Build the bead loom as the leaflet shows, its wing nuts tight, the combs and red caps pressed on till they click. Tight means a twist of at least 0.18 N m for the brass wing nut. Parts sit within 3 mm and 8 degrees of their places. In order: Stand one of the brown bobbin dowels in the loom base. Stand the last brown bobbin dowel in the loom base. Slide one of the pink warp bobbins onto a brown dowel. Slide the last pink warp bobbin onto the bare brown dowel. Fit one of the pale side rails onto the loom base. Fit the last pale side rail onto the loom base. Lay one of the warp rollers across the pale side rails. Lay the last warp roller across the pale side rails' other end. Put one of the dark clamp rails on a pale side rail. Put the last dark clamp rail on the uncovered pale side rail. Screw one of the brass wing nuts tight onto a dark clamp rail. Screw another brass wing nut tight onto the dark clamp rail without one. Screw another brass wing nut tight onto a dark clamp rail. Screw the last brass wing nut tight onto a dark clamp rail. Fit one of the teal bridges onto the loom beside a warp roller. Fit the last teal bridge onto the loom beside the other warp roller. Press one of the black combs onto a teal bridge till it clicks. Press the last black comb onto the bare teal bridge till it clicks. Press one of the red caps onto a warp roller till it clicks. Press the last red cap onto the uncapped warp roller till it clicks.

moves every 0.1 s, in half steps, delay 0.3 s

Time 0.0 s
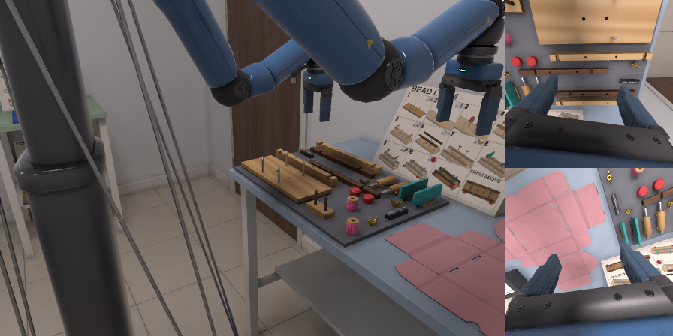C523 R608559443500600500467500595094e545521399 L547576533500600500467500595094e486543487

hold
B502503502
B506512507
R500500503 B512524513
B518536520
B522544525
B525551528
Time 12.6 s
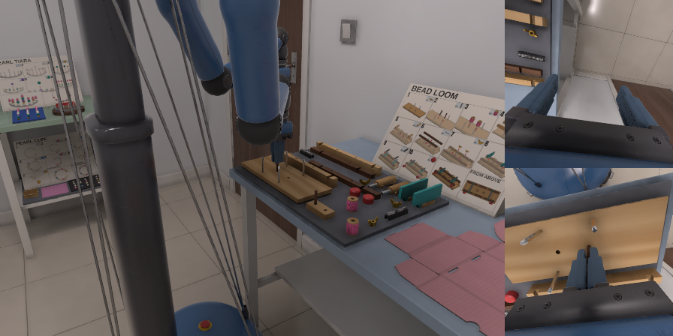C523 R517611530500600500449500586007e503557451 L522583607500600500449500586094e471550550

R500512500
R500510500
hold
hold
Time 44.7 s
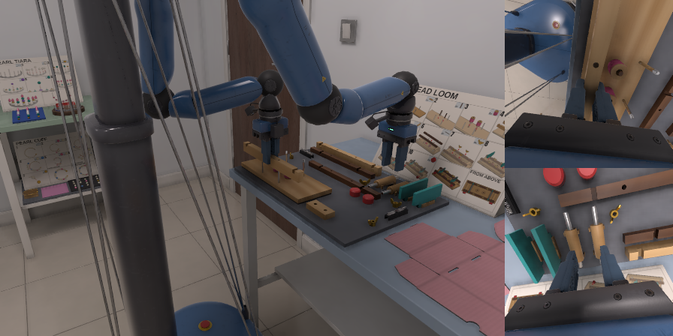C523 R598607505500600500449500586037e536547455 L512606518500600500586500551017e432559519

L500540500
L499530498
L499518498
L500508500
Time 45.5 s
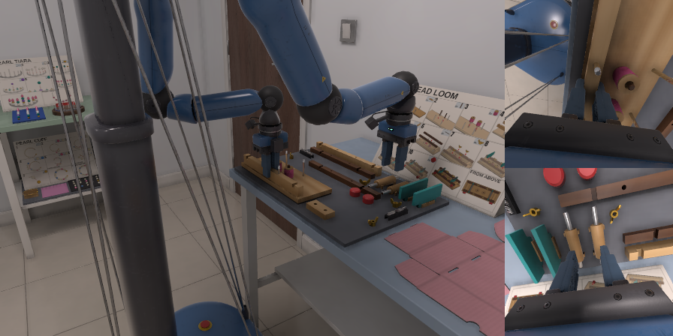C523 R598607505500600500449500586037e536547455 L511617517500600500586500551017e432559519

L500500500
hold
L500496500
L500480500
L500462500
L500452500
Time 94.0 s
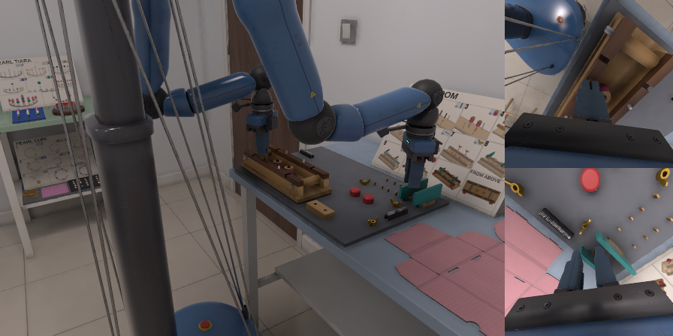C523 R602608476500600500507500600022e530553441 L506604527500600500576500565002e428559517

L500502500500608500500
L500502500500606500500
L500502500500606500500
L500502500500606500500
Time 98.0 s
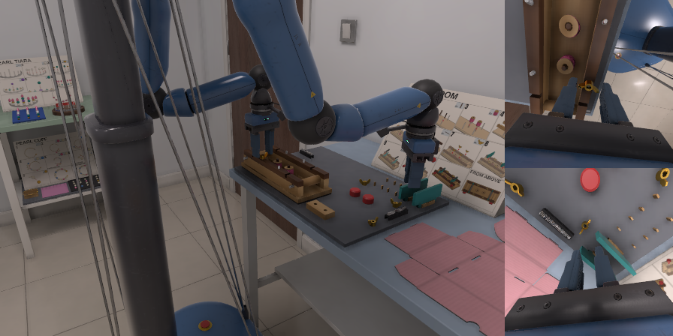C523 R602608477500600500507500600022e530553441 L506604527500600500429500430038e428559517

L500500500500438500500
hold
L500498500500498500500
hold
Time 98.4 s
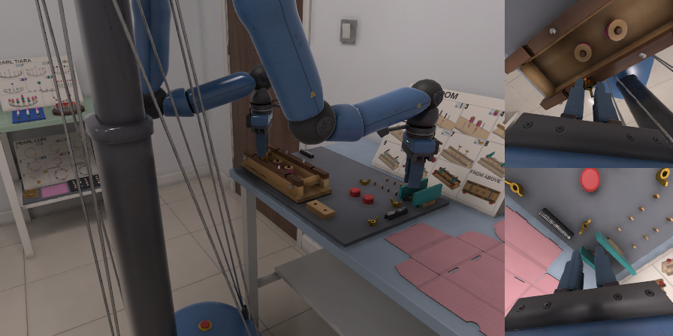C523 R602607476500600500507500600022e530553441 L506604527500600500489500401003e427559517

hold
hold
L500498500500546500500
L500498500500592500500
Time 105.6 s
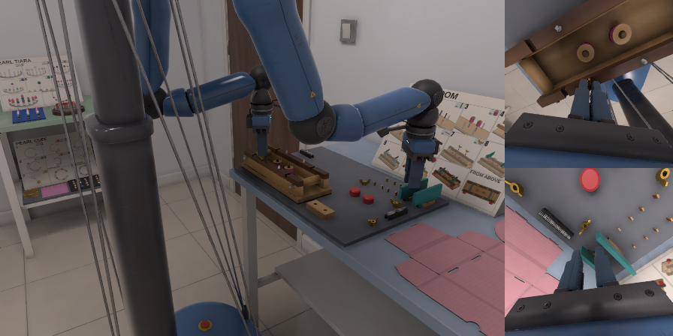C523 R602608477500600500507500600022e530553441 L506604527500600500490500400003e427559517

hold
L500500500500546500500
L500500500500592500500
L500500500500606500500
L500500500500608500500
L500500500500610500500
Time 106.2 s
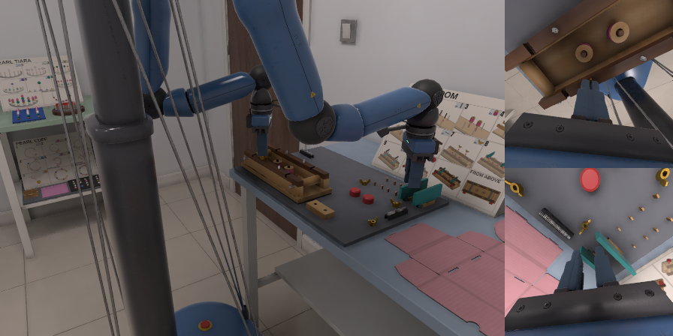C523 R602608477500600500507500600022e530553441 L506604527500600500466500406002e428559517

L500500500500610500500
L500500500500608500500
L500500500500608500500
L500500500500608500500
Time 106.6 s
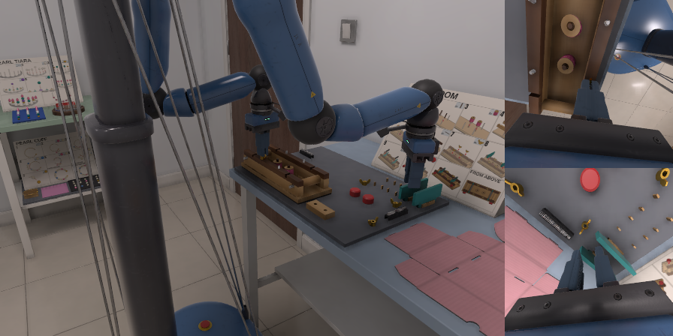C523 R602608477500600500507500600022e530553441 L506604527500600500412500452002e428559517

L500500500500608500500
L500500500500608500500
L500500500500610500500
L500500500500608500500
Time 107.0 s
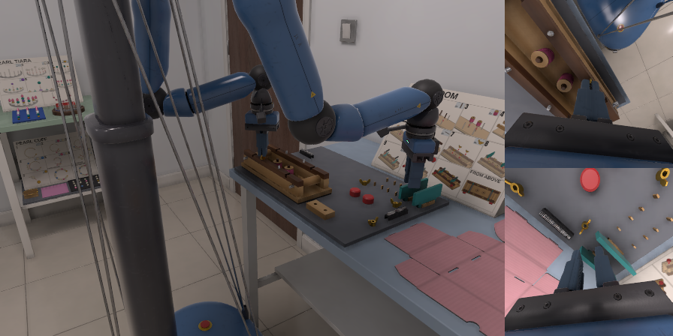C523 R602608477500600500507500600022e530553441 L506604527500600500405500533002e428559517

L500500500500608500500
L500500500500608500500
L500500500500610500500
L500500500500610500500
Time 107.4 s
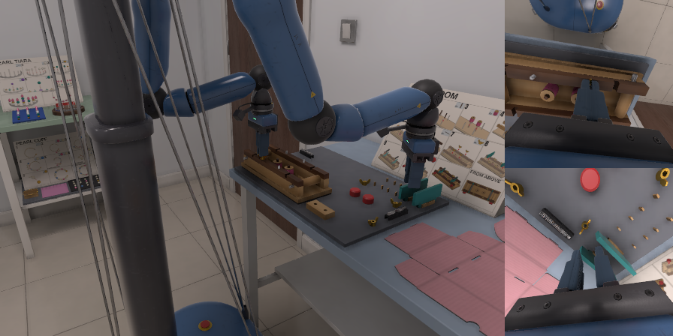C523 R602608477500600500507500600022e530553441 L506604527500600500470500595002e428559517

L500500500500610500500
L500500500502608499500
L500500500502608499500
L500500500500608500500
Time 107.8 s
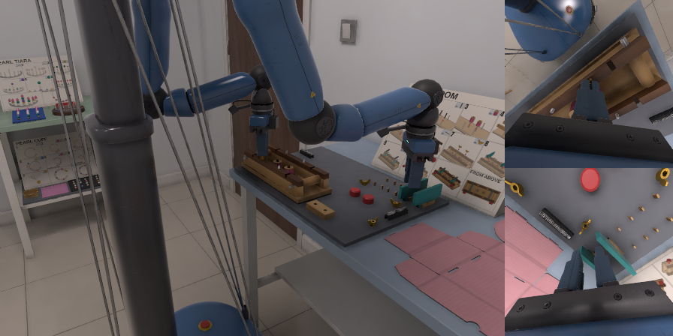C523 R602608477500600500507500600022e530553441 L506604527500600500542500591002e428559517

L500500500500602500536
L500500500500562500500
L500500500500522500500
hold
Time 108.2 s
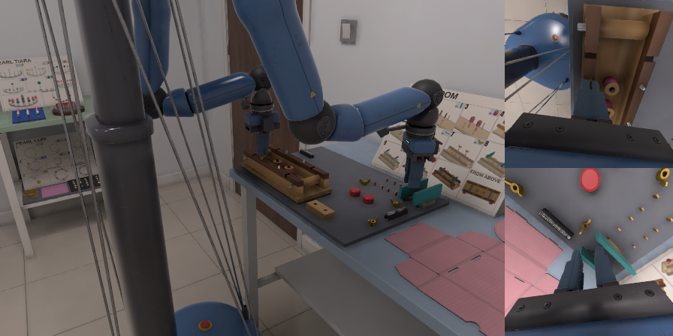C523 R602608477500600500507500600022e530553441 L506604527500600500595500530002e428559517

hold
hold
hold
hold
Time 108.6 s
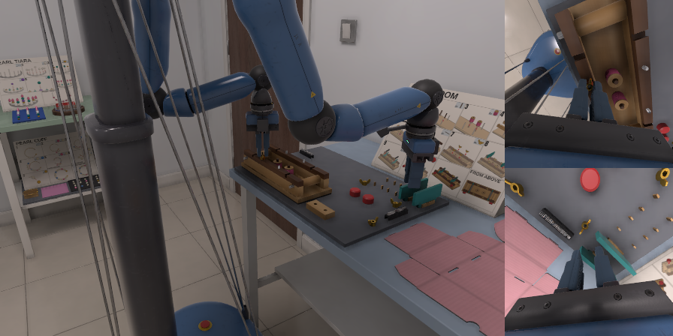C523 R602608477500600500507500600022e530553441 L506604527500600500600500502025e428559517

L499500498500492500500
L499500498500452500500
L500500500500412500500
L500498500500396500500
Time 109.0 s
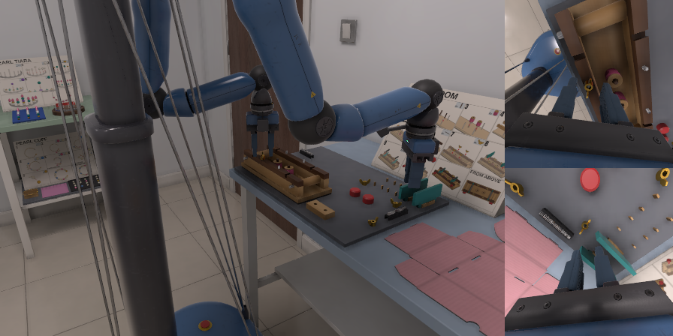C523 R602608477500600500507500600022e530553441 L506604527500600500600500502038e428559517

L500498500500392500500
L500500500500392500500
L500500500500392500500
L500500500500392500500
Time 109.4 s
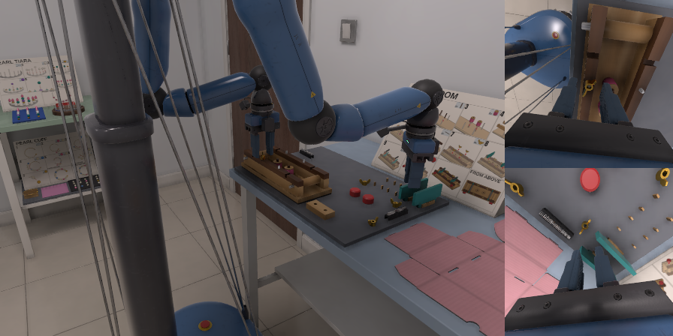C523 R602608477500600500507500600022e530553441 L506604527500600500584500555038e428559517

L500500500500392500500
L498500501500392500500
L498500501500392500462
L500498500500392500500
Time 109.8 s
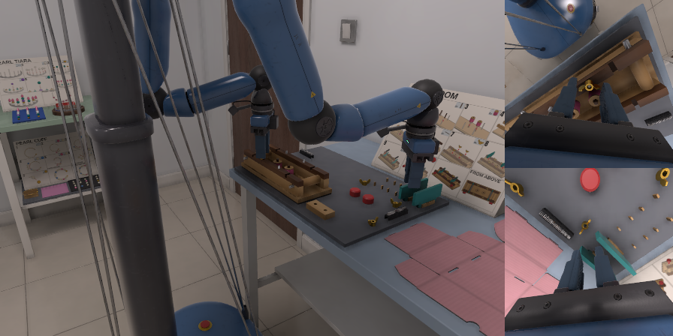C523 R602608477500600500507500600022e530553441 L506604527500600500505500600038e428559517

L500498500500398500500
L500500500499436498500
hold
L500500500500498500500
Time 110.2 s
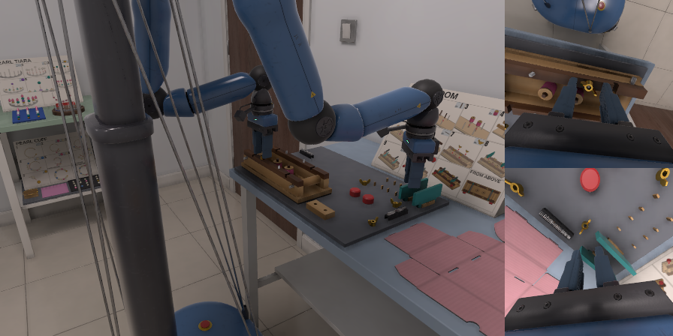C523 R602608477500600500507500600022e530553441 L506604527500600500438499578038e428559517

hold
hold
L500500500500542500500
L500500500500586500500
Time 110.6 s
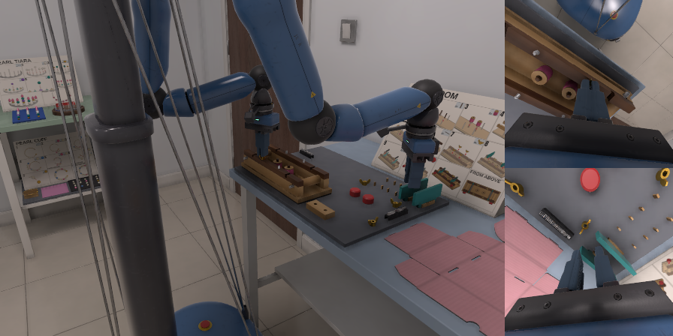C523 R602608477500600500507500600022e530553441 L506604527500600500418500557002e428559517

L500500500500598500500
L500500500500598500500
L500500500500600500500
L500500500500600500500
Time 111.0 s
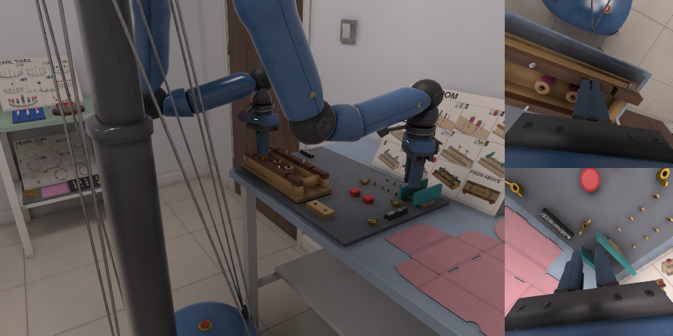C523 R602608477500600500507500600022e530553441 L506604527500600500448500586002e428559517

L500500500500600500500
L500500500500600500500
L500500500500600500500
L500500500500600500500
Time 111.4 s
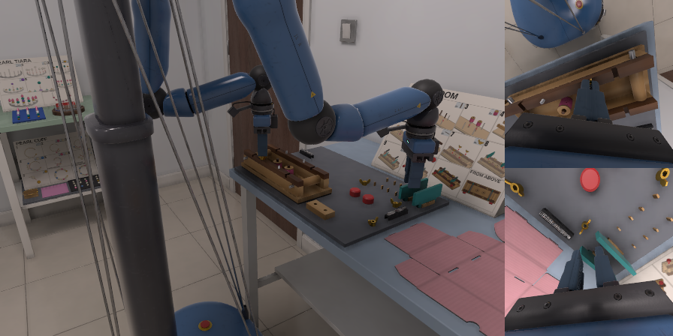C523 R602608477500600500507500600022e530553441 L506604527500600500512500599002e428559517

L500500500500600500500
L499500498500600500500
L499500498500598500500
L499500498500600500500
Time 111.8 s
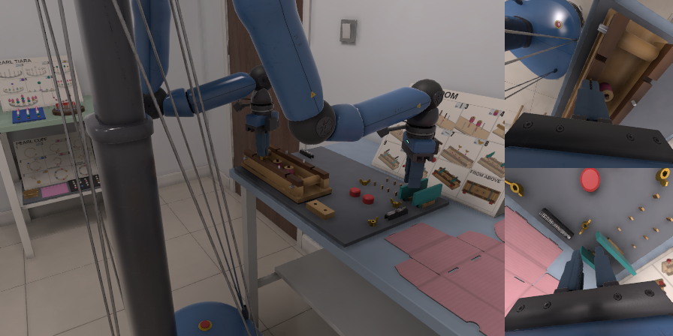C523 R602608477500600500507500600022e530553441 L506604527500600500578500563002e428559517

L499500498500600500500
L499500498500600500500
L499500498500600500500
L499500498500594500500
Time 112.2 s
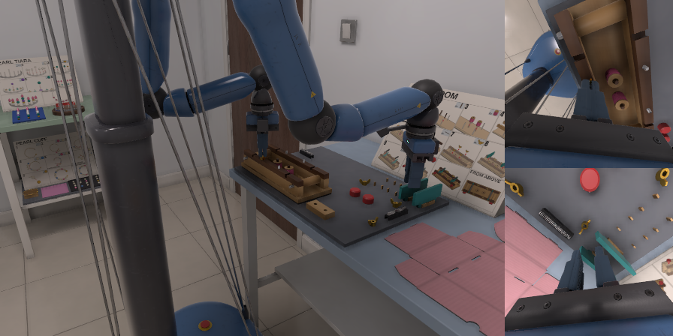C523 R602608477500600500507500600022e530553441 L506604527500600500598500482002e428559517

L499500498500558500500
L499500498500522500500
hold
hold
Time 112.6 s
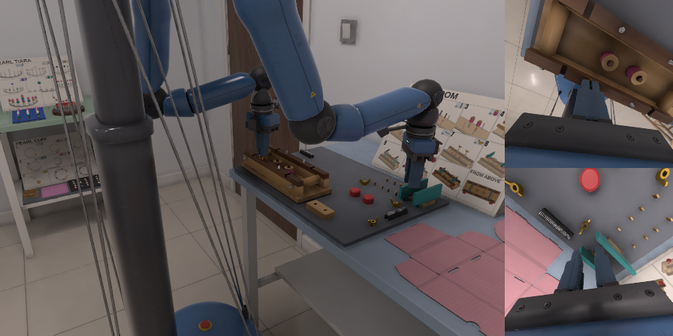C523 R602608477500600500507500600022e530553441 L506604527500600500568500427002e428559517

L499500498500512500500
L499500498500520500500
L499500498500516500500
hold
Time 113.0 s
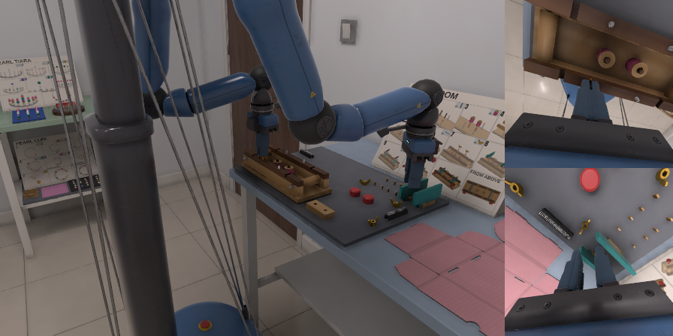C523 R602608477500600500507500600022e530553441 L506604527500600500561500421002e428559517

hold
R494488496500498500500 L499500498500502500536
R486482489500492500500 L500500500500500500500
R468490475500482500500
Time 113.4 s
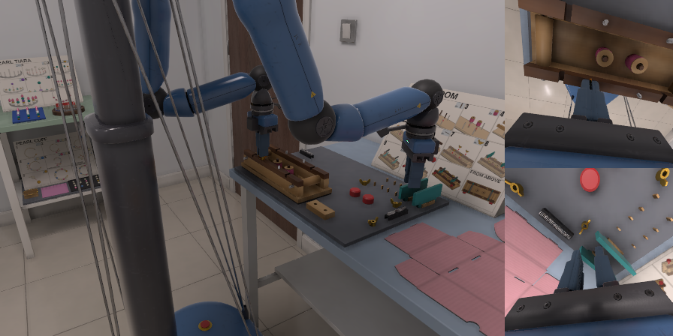C523 R602608477500600500507500600022e530553441 L506604527500600501555501416002e428559517

R452502465500474500500 L500498500
R442512459500470500500 L502486508500496500500
R440518454500466500500 L505476520500490500496
R437522453500464500500 L511476541500482500500
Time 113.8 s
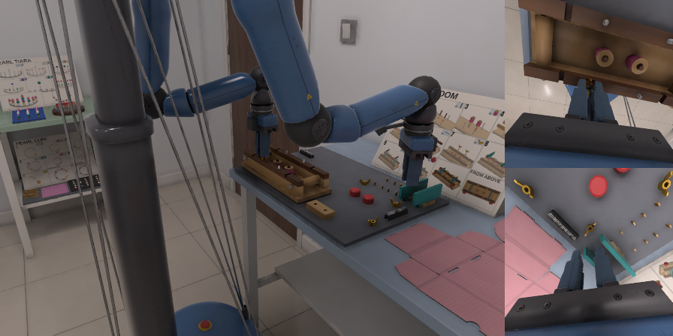C523 R598605474500600500500500600022e526555439 L506605527500600500555501416019e428559517

R438526454498466501500 L519482562500472500500
R439528456498466501500 L522490574500466500500
R444528458500468500500 L522494578500464500500
R458526467500476500500 L522496578502464499500
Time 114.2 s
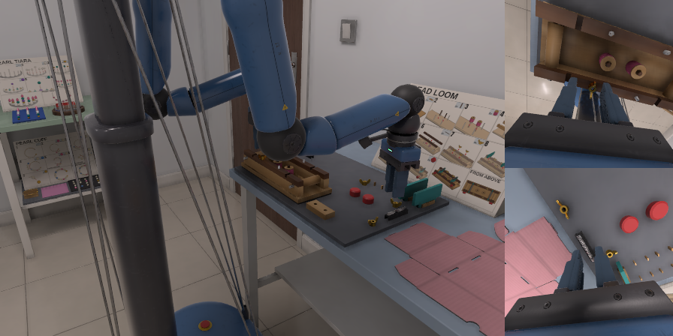C523 R583610463500600501471500596022e508559430 L508600534500600500563500423038e433559516

R472522478500486500500 L521496576503464501500
R486514489500494500500 L521496576501464502500
L522498578500464500500
R500500500498500501500 L525498579502464499500
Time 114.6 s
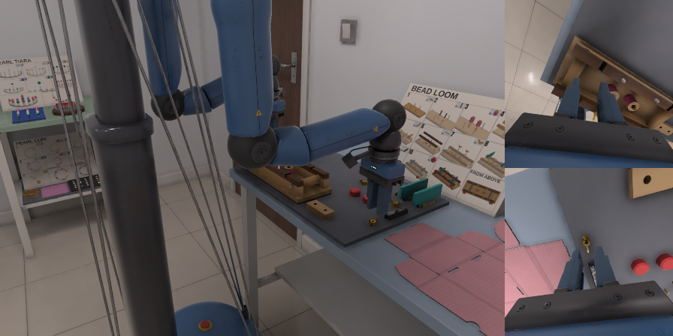C523 R572615455500600500452500588022e497560426 L513599551500600500582500443029e444560519

L524498577502464499500
L521498576502464499500
L519496575502464499500
L521496576500464500500
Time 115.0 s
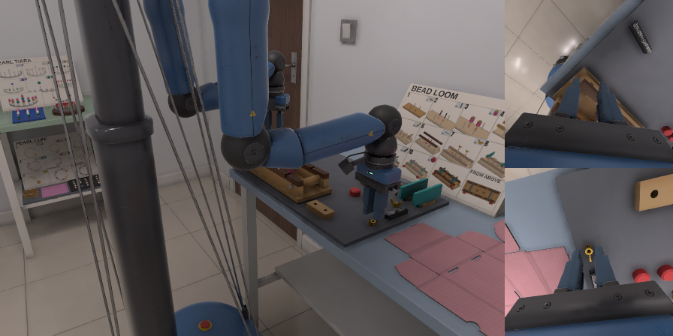C523 R571617454500600500450500587022e496560425 L517599566500600500593500464029e452559524

L521498576500464500500
L522498578503464501500
L521496576503464501500
L521496576500464500500
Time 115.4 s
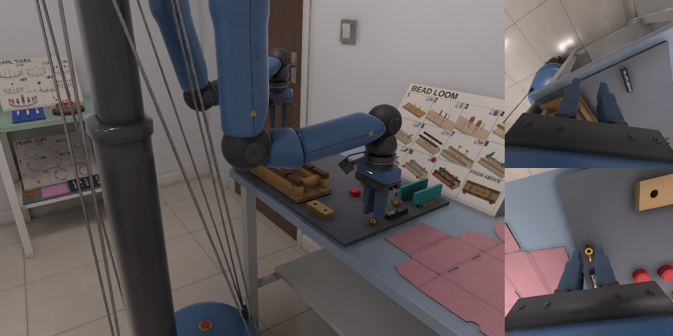C523 R571617454500600500450500587022e497560425 L522598583500600500600500492029e461557534

L521498576500464500500
L520500575502466499500
L520504568502468499500
L515508555502474499500
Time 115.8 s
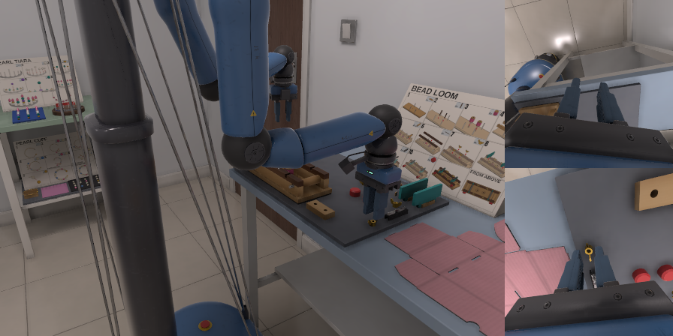C523 R571617454500600500450500587022e497560425 L527598600500600500598501520029e470552545

L511510537502484499500
L505506515502492499500
hold
hold
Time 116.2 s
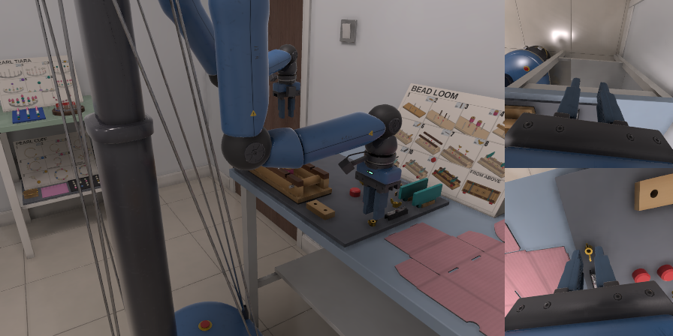C523 R571617454500600500450500587022e497560425 L531599615500600500590500543029e477545556

hold
R500510500500498500500
R501518502500496500500
R501518502
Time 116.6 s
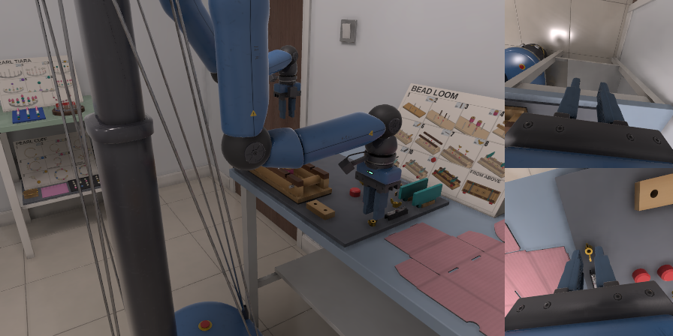C523 R571617454500600500450500587022e497560425 L531600617500600501589500546029e478544557

R500514500
R499508498 L498498501
hold
R500500500
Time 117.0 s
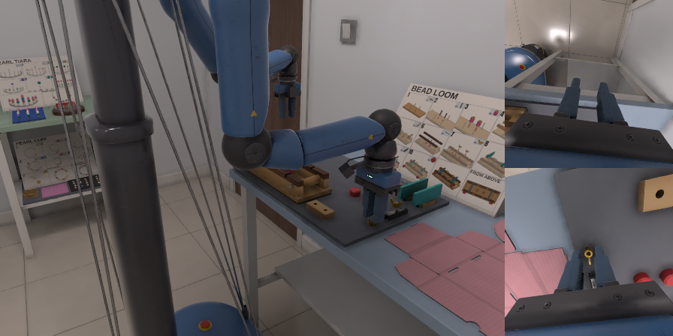C523 R571620454500600500449500586022e497560426 L531600617500600501589500546029e478544557

R500500500500500500478
hold
hold
L500500500
hold
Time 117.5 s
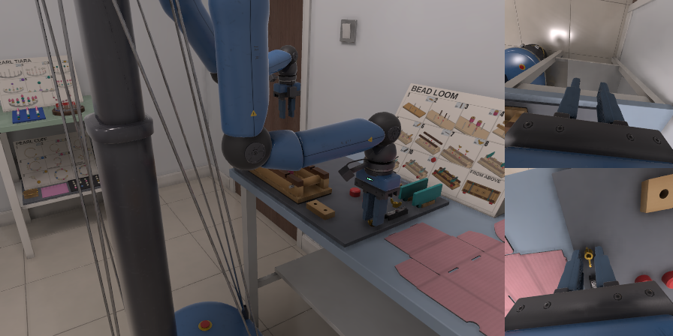C523 R572621454500600500449500586022e497560425 L531600617500600501589500546029e478544557

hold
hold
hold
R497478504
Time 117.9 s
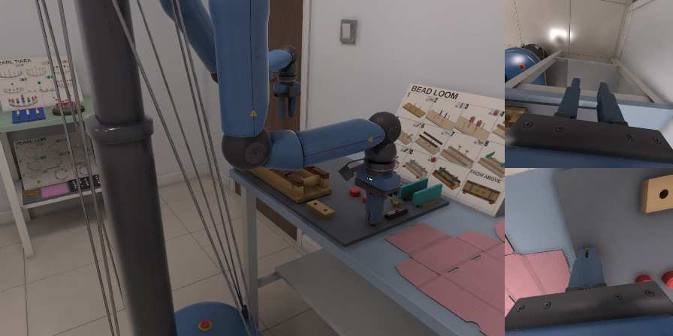C523 R572621454500600500449500586002e497560425 L531600617500600501589500546029e478544557

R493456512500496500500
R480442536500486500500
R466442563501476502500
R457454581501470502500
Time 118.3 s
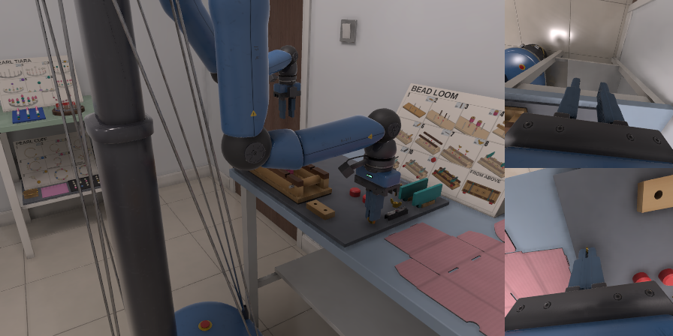C523 R571617455500600500448500586002e496560425 L531600617500600501589500546029e478544557

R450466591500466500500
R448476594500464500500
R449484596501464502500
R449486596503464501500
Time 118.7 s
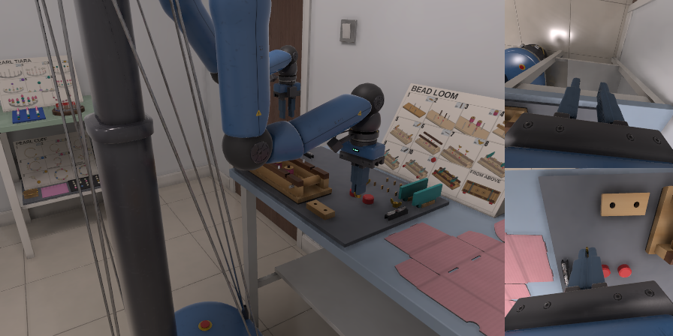C523 R562606472501600499431501572003e498560425 L531600617500600501589500546029e478544557

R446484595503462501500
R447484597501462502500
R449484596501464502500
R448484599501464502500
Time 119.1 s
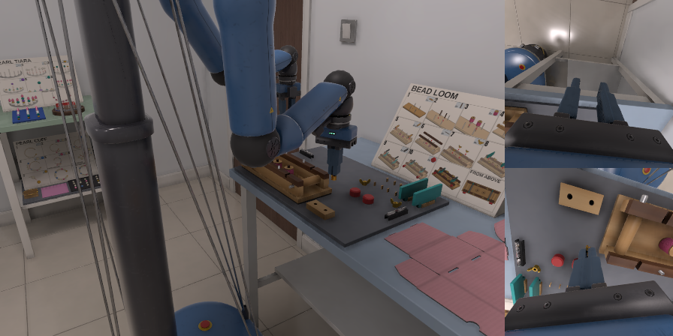C523 R552603490501600500415501553002e501560429 L531600617500600501589500546029e478544557

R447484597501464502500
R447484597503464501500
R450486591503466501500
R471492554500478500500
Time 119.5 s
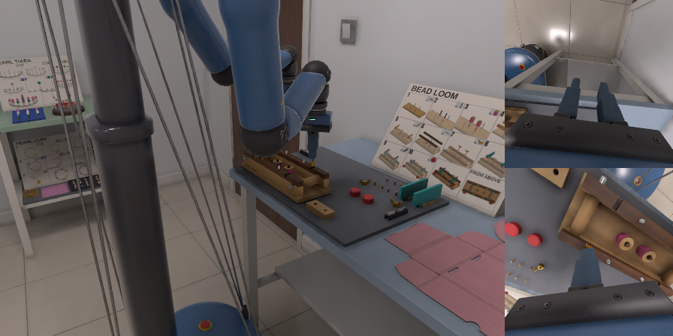C523 R538599514500600499403500524000e506558443 L531600617500600501589500546029e478544557

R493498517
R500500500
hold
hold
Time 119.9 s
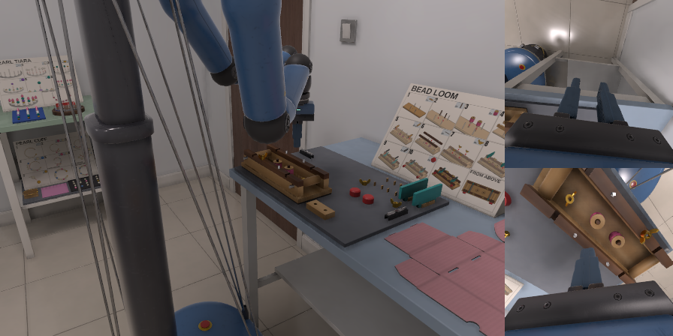C523 R532597526500600499400501508000e507556452 L531600618500600501589500546029e478544557

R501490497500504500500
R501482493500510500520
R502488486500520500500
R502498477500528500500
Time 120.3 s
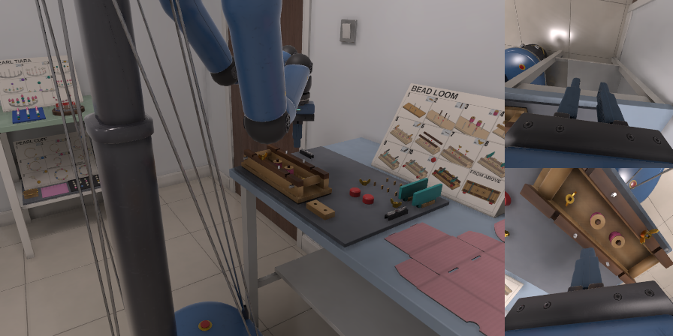C523 R532596525500600500400500509000e507556452 L531600617500600501589500546029e478544557

R504506471500534500500
R505510469500536500500
R505512469500538500500
R504514471500538500500
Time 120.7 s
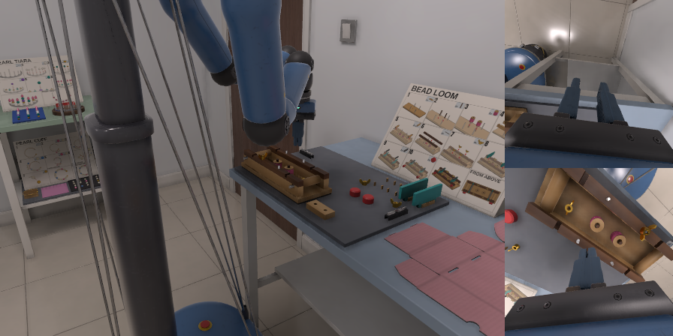C523 R532595522500600500403500526009e507557450 L531600618500600501589500546029e478544557

R504516471500536500500
R504516471500536500500
R503516470500536500500
R503518470500536500500
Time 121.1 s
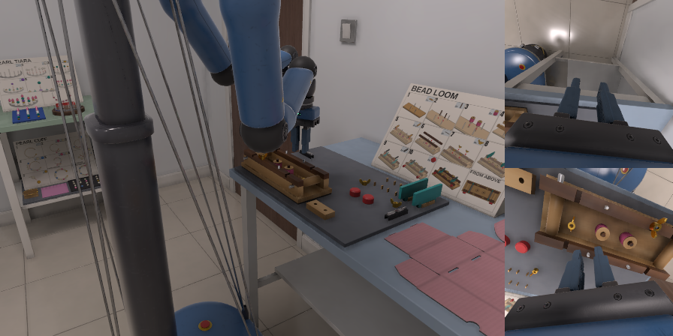C523 R533598515500600500415500552020e505558444 L531600617500600501589500546029e478544557

R503520470500536500500
R505520473500534500500
R504520480500526500500
R502518486500518500500
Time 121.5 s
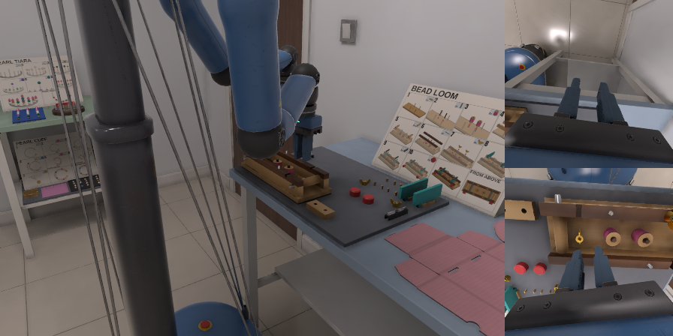C523 R534602508500600500435500576020e503559436 L531600617500600501589500546029e478544557

R501510493
R499502498500502500500
R499500498
hold
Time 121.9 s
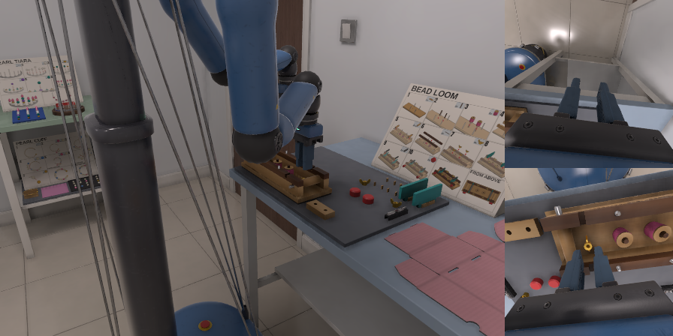C523 R535606505500600500447500585020e502560433 L531600617500600501589500546029e478544557

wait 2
R500520500499498498500
R500540500499496498500
R500546500500496500500
R500540500
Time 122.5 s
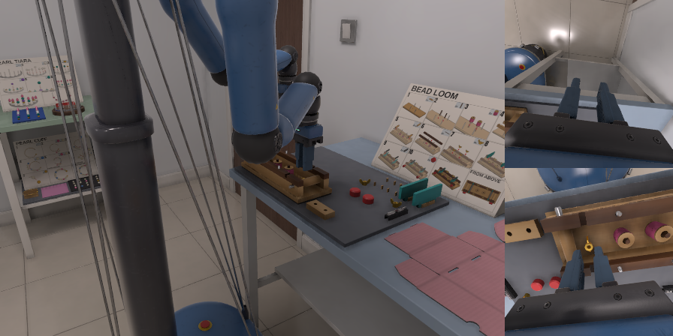C523 R535606504500600500447500585020e502560433 L531600617500600501589500546029e478544557

R500524500
hold
hold
R499498498500500500480
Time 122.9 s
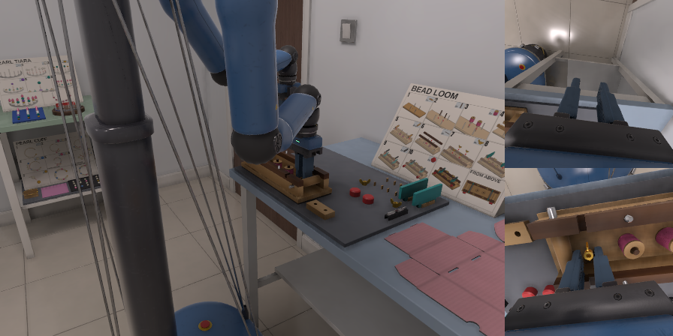C523 R535615504500600499445500584020e501560432 L531600617500600501589500546029e478544557

hold
R500500500
hold
hold
hold
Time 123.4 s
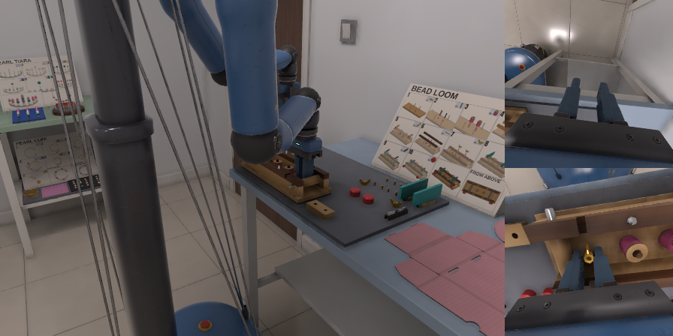C523 R535616504500600500445500584015e501560432 L531600617500600501589500546029e478544557

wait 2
R498486501504502505500
R496472502508504512500
R495460504510504522500
R496454511514506529500
